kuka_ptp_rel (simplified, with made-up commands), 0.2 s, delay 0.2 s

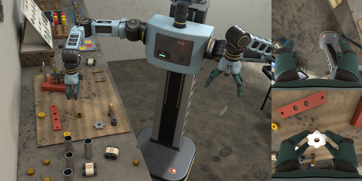R joints 70 79 -71 105 -94 90 0, 436 -397 121, 1 0 -100, -90 -43 -1, 39, tips 19 -27 130, 19 28 131, -19 29 131, -19 -29 131. L joints 139 66 -105 109 -61 112 -44, 377 293 364, 0 0 -100, 0 -100 0, 112, tips 19 66 131, 19 -66 131, -19 -66 131, -19 66 131. Torso joints 644. Base. Camera 1447 324 1051, -75 -29 -59, -40 92 6

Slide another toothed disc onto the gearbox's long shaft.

R: PTP_REL {A1 0.99, A2 6.53, A3 1.82, A4 0.71, A5 2.84, A6 2.13, A7 -4.41}
R: GRIP(24.5)
L: PTP_REL {A1 -0.03, A2 -0.04, A3 -0.02, A4 -0.06, A5 -0.02, A6 -0.02, A7 -0.03}
